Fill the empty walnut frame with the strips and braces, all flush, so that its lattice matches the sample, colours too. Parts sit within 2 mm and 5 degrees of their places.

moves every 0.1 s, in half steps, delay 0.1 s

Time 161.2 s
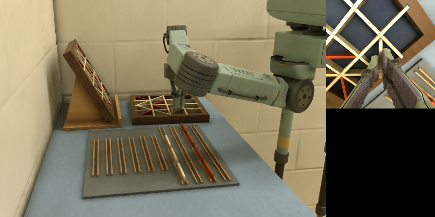C519 R514599557503600497578496438005e521551470

R500508500
R499508499
R499508499
R499512499
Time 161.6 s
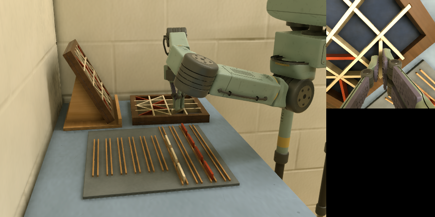C519 R514601557503600498578496438005e521552469

R500516500
R500518500
R500514500
R500508500
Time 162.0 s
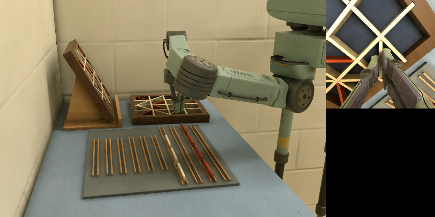C519 R514604557503600497578496438005e521554469

hold
hold
R500502500500500500510
R500502500500500500503
hold
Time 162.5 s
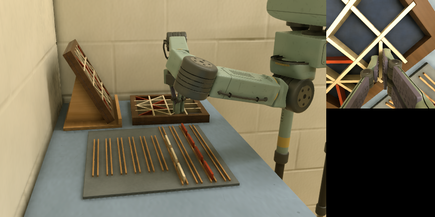C519 R514604557503600498578496438010e521554469

hold
hold
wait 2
R500490500
R501480499500498500510
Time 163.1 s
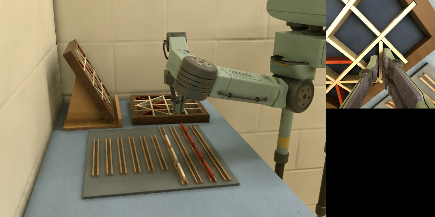C519 R514604557503600497578496438008e521553469

R502468490500494500500
R503460477499486501500
R503460463500476503500
R506470452500468503500
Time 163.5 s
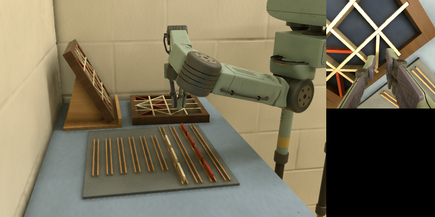C519 R515596553502600498584497446018e524549466

R505482445501464501500
R506488446500464500500
R508494445500464500500
R506496443499464501500
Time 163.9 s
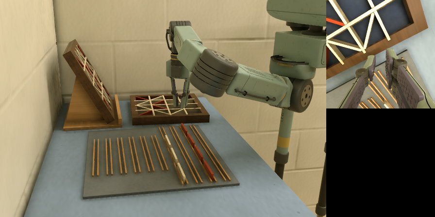C519 R516593542502600499595498469018e533547455

R506502443499464501500
R506504446501464501500
R506510446501464501500
R506514446500466500500
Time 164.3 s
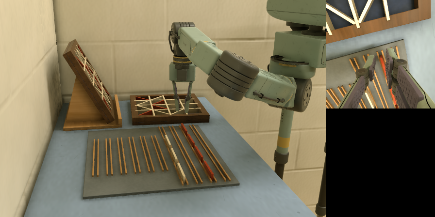C519 R517594530500600500600500494018e543547445

R506518452499470501500
R505518462500476500500
R503520472500482500500
R502522482500488500500
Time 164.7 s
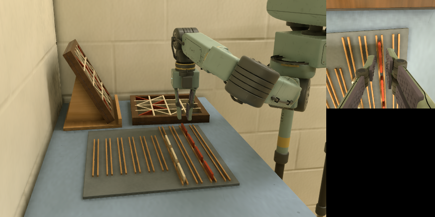C519 R518598522500600500599500513018e551549438

R500518492
R500510497500498500500
R501504499
hold
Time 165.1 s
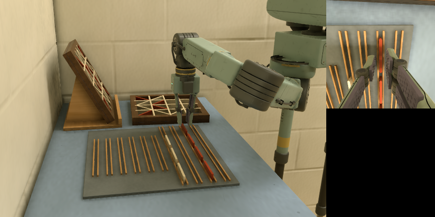C519 R518601520500600500599500515018e552550437

R500500500
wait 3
R500512500
R500522500
R500522500
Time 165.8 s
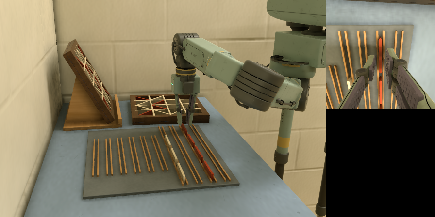C519 R518602520500600500599500515018e552551437

R500516500500500500482
R500510500
hold
hold
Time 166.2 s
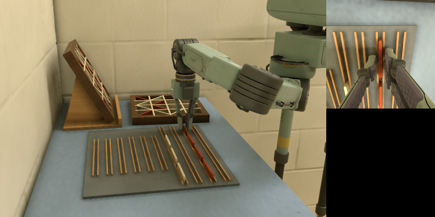C519 R518605520500600500599500515008e552552437

hold
R500490500
R499478501
R500462508500504500500
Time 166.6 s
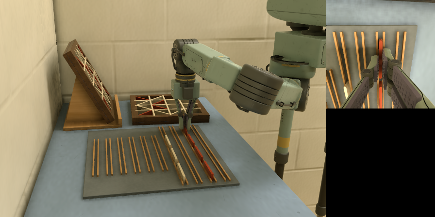C519 R518605520500600500599500515006e552552437

R498450521500510500500
R494446545500520500500
R492452566500530500500
R491464579500536500500
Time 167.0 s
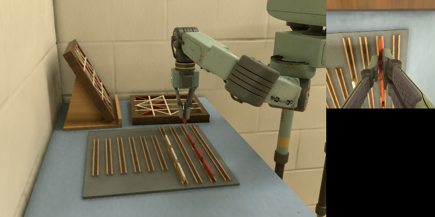C519 R518595525500600500600500508005e548547441

R491474582501538501500
R489486581501538501500
R491494579501538501500
R491500579500538500500
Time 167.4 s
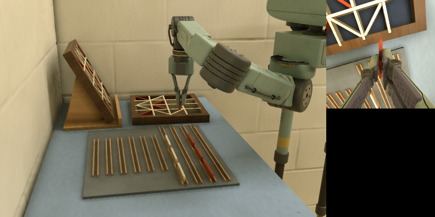C519 R515589544500600500598500478005e532543458

R491504579501538501500
R491510582501538501500
R491516579501536501500
R492522569501532501500
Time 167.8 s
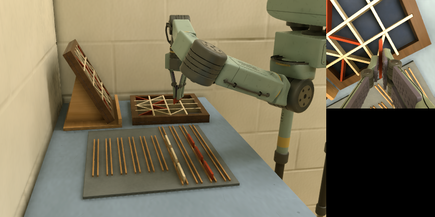C519 R514591560500600500588500453005e522544473

R494526557501526501500
R495528538501518501500
R497526523501510501500
R498520510501506501500e491518506
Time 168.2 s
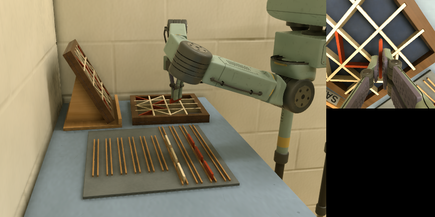C519 R513595570499600500580501439005e518546481

R500512503
hold
hold
hold
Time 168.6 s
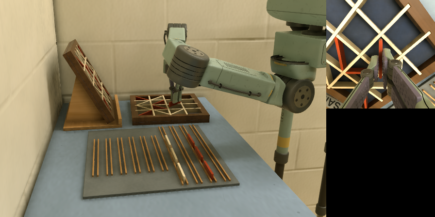C519 R512598571499600501578502437005e517549481

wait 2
R501506501499500499500
R503512503497498497500
R501512501
R500510500
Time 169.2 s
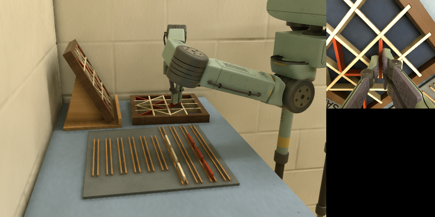C519 R513600572500600499578500438005e516549482

R499506499
R499508499
R499512499
R500516500
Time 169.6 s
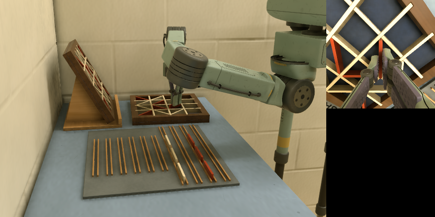C519 R512601572500600499578500438005e516550482

R501516501
R501514501
hold
R500502500
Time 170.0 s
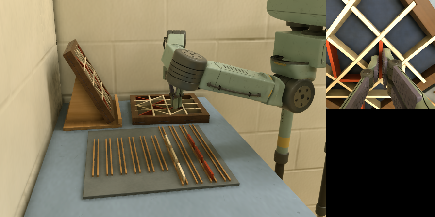C519 R513604572500600500578500438005e516551482

R500502500
hold
R500502500500500500510
R500502500499500499503
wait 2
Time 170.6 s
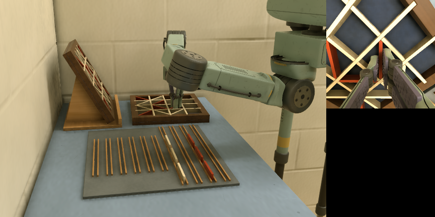C519 R513605572501600499579499438008e516551482

hold
hold
hold
R500490500
R501480499500500500510
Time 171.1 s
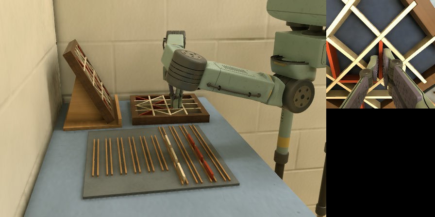C519 R513605572501600499578499438008e516551482

R502464487501496501500
R503456472500492500500
R506454443500482500500
R511458419500474500500
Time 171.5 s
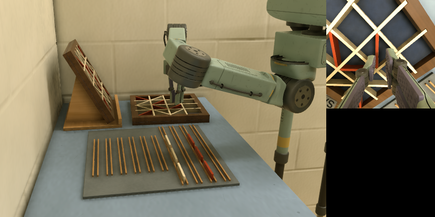C519 R513596566500600499582500443018e519547477

R512470404500470500500
R512480398499468499500
R512488395499466499500
R514492397500466500500
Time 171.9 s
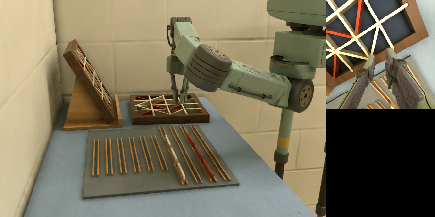C519 R516591545500600500593500463018e531546458

R515498396500466500500
R514502397499466499500
R512508395499466499500
R514512397499468499500e597506433
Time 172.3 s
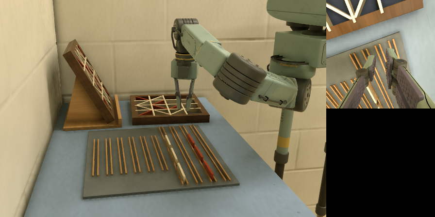C519 R519591524500600500599500487018e548549440

R514516397499468499500e611492439
R512520404499470499500
R511526417500474500500
R508528434500478500500
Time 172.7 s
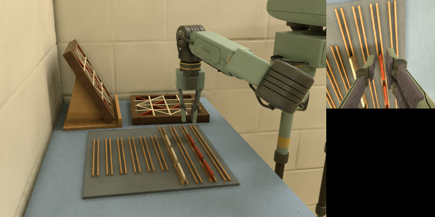C519 R521595504500600501600500508018e569551429

R506528455497484500500
R504524476497492500500
R500518489
R499510496
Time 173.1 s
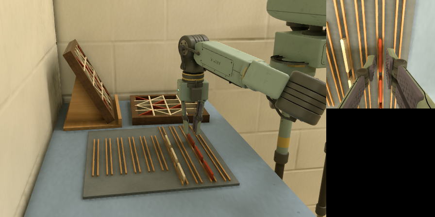C519 R522600497500600500599500516018e575554426

hold
hold
R500500500
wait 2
R500512500
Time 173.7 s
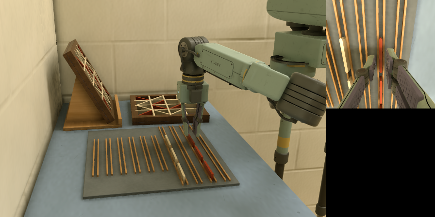C519 R522601497500600500599500515018e575554426

R501522501
R501524501
R500516500500498500482
R499508499
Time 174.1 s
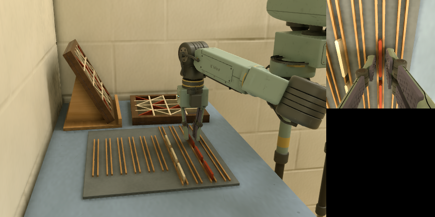C519 R522605497500600500599500516017e575556425

R500504500
hold
R500502500
hold
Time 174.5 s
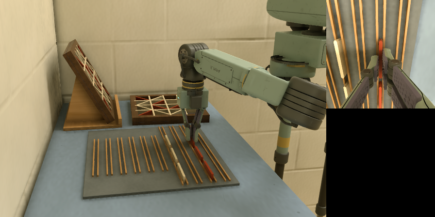C519 R522605497500600499599500516006e575556425

hold
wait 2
R500492500
R500480503
R498462513500498500500
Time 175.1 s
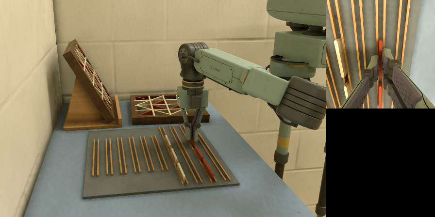C519 R522604498500600500599500516005e575555426

R495450527500494500500
R492448555500488500500
R491454582501480499500
R488464599500476500500
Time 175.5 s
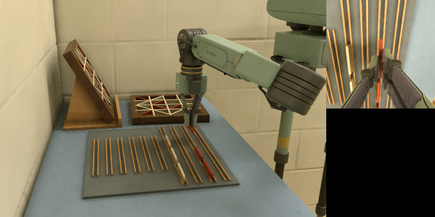C519 R521593508500600499597500525005e566545432

R486474603500476500500e413454563
R486482606500476500500e405476565
R486488609503474500500e402492571
R486492609503474500500e404500577
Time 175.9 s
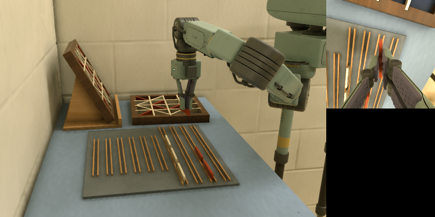C519 R518589530500600499591500542005e547538446

R486494609501474501500e404512582
R486500609501474501500e417502590
R488504607501474501500e428504593
R486506609501474501500e433508597
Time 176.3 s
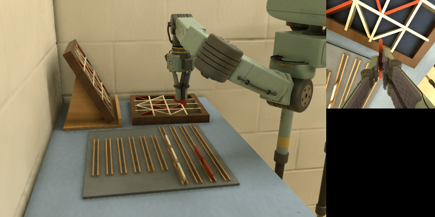C519 R516588550500600499583500556005e533539459

R486510609501474501500e444502600
R485516607501474501500e448510598
R486520606501474501500e451524598
R488524590503478500500
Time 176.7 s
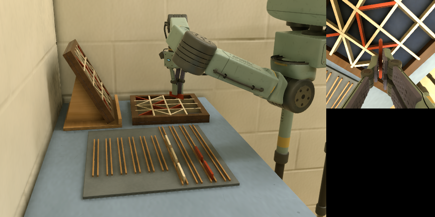C519 R513591572500600499571500571005e521540481

R489526569501484501500
R492526547501490501500
R494526528501494501500
R497518511
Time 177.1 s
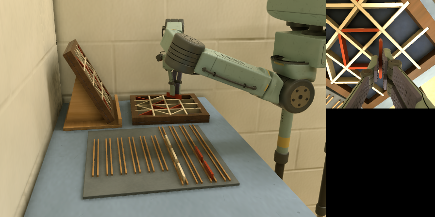C519 R511597586500600499563500578005e515543496

R500510503
R500504500
hold
hold
